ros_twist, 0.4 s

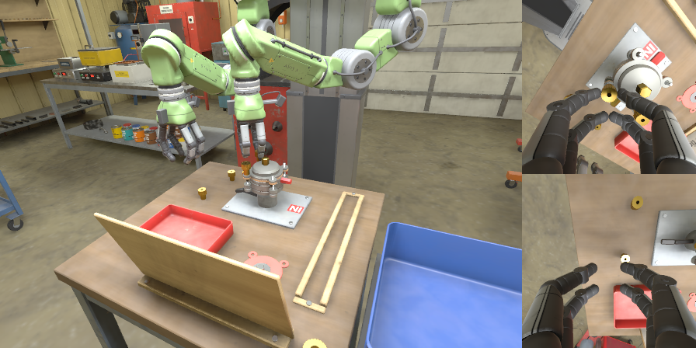R 452 -216 946, 0 0 -100, 0 100 0, 32, tips 18 -24 146, 18 24 147, -18 24 146, -18 -24 146. L 389 -45 956, 0 0 -100, 78 63 0, 22, tips 19 19 147, 18 -19 147, -18 -8 143, -18 8 143. Base. Camera 975 296 1251, -78 -42 -47, -45 89 -5

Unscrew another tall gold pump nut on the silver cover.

right_twist: {linear: {x: 0.000, y: 0.000, z: 0.000}, angular: {x: 0.00, y: 0.00, z: 0.00}}
right_gripper: {position: 0.032}
right_thumb: {thumb_x: 0.000, thumb_y: 0.000, thumb_z: 0.000}
right_index: {index_x: 0.000, index_y: 0.000, index_z: 0.000}
right_middle: {middle_x: 0.000, middle_y: 0.000, middle_z: 0.000}
right_ring: {ring_x: 0.000, ring_y: 0.000, ring_z: 0.000}
left_twist: {linear: {x: -0.039, y: -0.008, z: -0.001}, angular: {x: 0.01, y: 0.00, z: -2.22}}
left_gripper: {position: 0.025}
left_thumb: {thumb_x: 0.000, thumb_y: 0.002, thumb_z: 0.000}
left_index: {index_x: 0.000, index_y: -0.004, index_z: 0.000}
left_middle: {middle_x: 0.000, middle_y: -0.017, middle_z: 0.005}
left_ring: {ring_x: 0.000, ring_y: 0.019, ring_z: 0.005}
cmd_vel: {linear: {x: 0.000, y: 0.000}, angular: {z: 0.000}}
